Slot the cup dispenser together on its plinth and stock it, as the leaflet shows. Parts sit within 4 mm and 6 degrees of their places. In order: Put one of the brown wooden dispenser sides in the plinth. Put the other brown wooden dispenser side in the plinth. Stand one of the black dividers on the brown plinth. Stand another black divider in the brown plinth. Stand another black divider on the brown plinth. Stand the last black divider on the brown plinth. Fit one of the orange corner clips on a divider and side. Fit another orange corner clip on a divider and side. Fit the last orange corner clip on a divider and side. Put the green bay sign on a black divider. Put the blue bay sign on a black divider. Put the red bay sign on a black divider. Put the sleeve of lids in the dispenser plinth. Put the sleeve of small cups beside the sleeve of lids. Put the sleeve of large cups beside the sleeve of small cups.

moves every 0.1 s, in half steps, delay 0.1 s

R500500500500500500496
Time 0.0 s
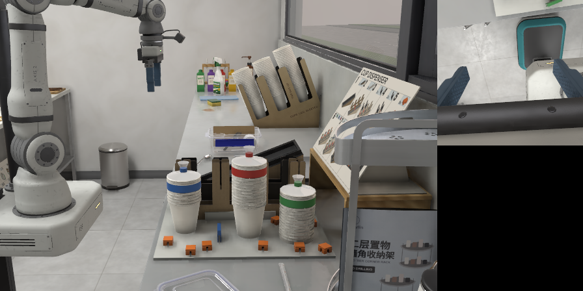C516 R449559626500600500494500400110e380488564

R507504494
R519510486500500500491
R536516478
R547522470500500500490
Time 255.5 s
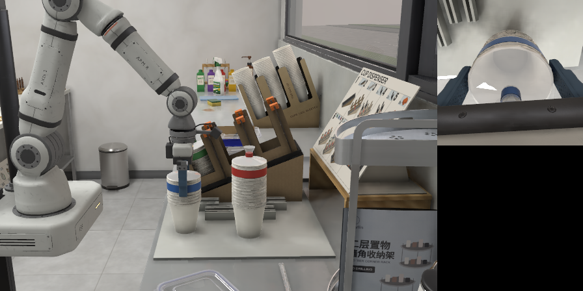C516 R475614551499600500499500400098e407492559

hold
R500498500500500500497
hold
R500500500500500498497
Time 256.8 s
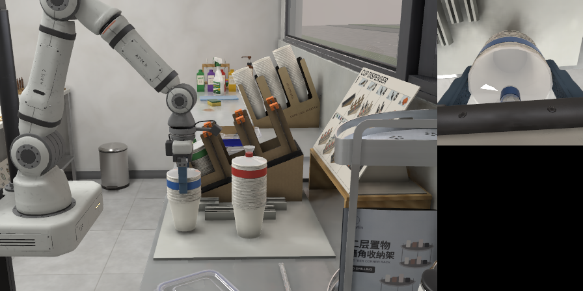C516 R475612551500600500499500400088e405492559

R500402500
R498394500
R498392500
R499392504
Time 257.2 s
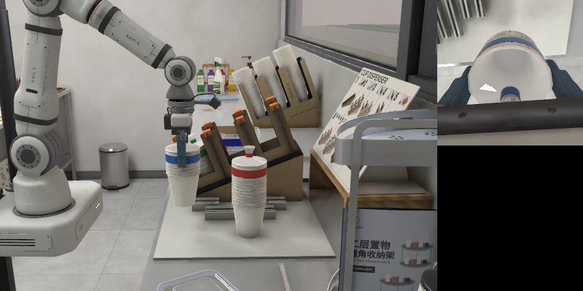C516 R475592551500600500499500400088e393489560

R503394516500500498500
R506398529501500496500
R510406547501500494500
R515416562500500490500
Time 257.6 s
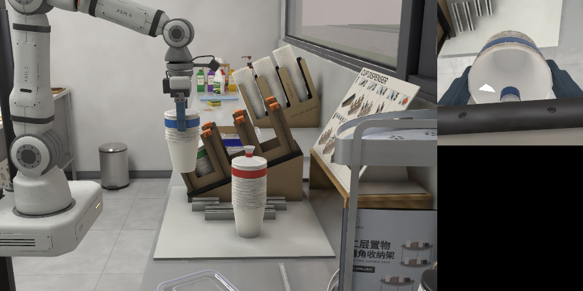C516 R475570554502600500500500400088e384488561

R521430579499500488500
R521444590501500485500
R523458595501500484500
R525466599501500484500
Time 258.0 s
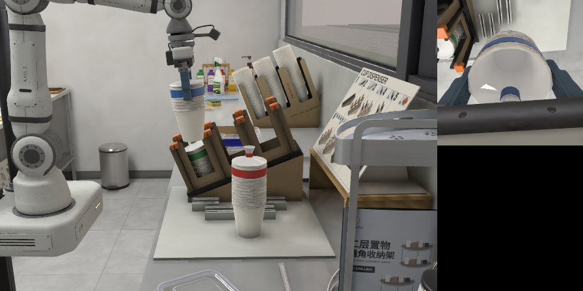C516 R479555570510599499499499400088e381488562

R527478605503500483500
R529490606503500483500
R527504605501500484500
R527512605500500482500
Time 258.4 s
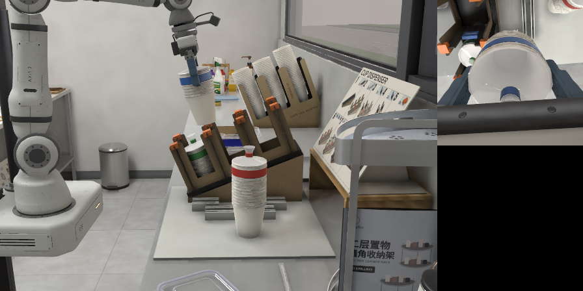C516 R485549592522597499499500400088e383488563

R525518599503500483500
R521518588503500485500
R515514562502500489500
R510508539500500492500
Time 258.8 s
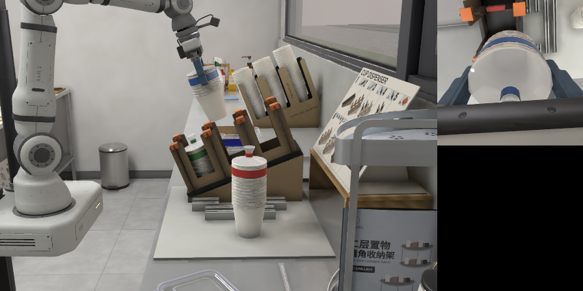C516 R490552612533594499499500400088e389489568

R506504517
hold
hold
hold
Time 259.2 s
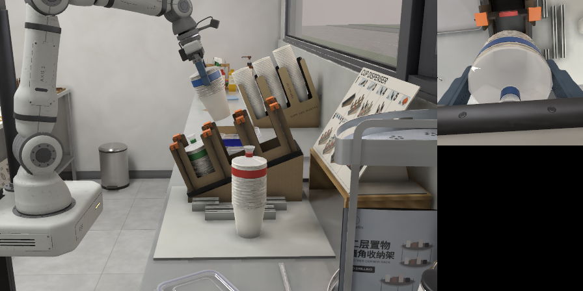C516 R491554618537593499499500400088e391489570

hold
R502512500
R508528498
R516550499500498500500
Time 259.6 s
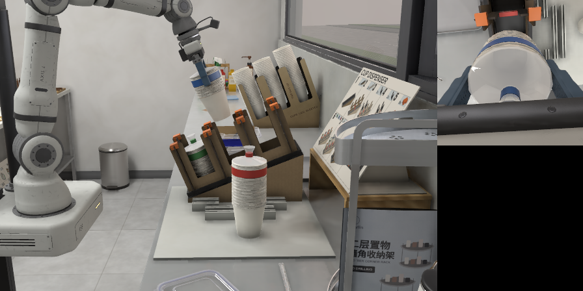C516 R491554618537593500499500400088e391489570

R524568499
R529580500
R533582499
R533582499
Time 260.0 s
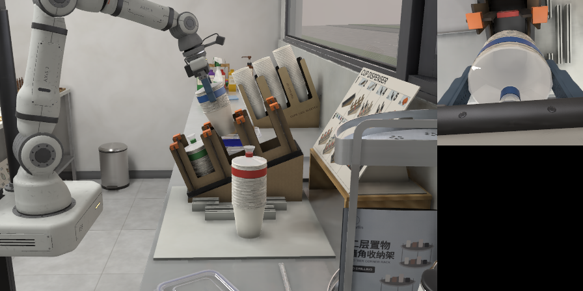C516 R496568617536593500500500400088e396490572

R533582499
R531578502
R527572502
R520554500
